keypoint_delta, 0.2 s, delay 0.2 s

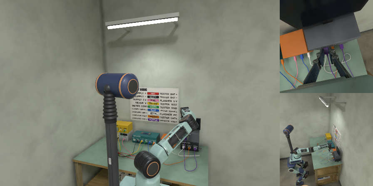R 390 634 1465, 13 94 33, 93 0 -37, 19. Base. Camera 1510, 0 15 99, 100 3 0

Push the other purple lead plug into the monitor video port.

R504501512520498498485498512 B500500500
